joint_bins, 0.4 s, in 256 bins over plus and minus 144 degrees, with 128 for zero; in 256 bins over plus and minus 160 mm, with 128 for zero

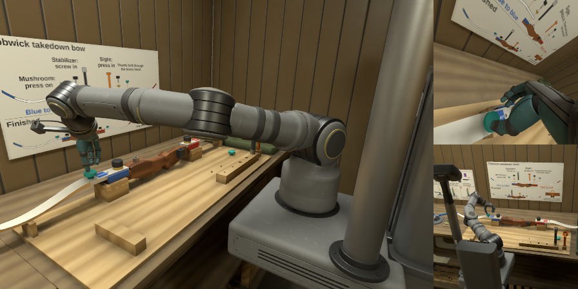R joints -60 75 -77 51 36 73 67, 592 216 127, 0 0 -100, 62 -78 0, 37, tips 13 14 105, 20 64 106, 5 64 105. Torso joints 582. Base. Camera -30 577 388, 50 -82 -29, -85 -53 3

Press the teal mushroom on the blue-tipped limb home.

128 130 127 128 130 127 128 113 128 128 128 128 128 128 128 128 128 127 128 128 128
